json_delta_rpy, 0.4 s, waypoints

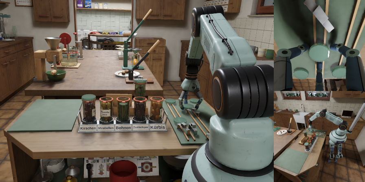R -341 -564 29, -1 -1 -100, 64 -77 0, 67, tips 0 -42 146, 36 21 146, -36 20 147. Base. Camera 407 341 465, -42 -86 -30, -90 43 3

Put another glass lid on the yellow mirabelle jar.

{"arm": {"position": {"x": -0.1, "y": 0.1, "z": 0.3}, "grip": 0.38, "thumb": {"thumb_x": 0.0, "thumb_y": 6.7, "thumb_z": 0.1}, "index": {"index_x": -6.3, "index_y": -4.2, "index_z": 0.1}, "middle": {"middle_x": 7.2, "middle_y": -3.7, "middle_z": -0.3}}, "base": {"forward": 0.0, "left": -0.1, "turn_left": 0.0}}
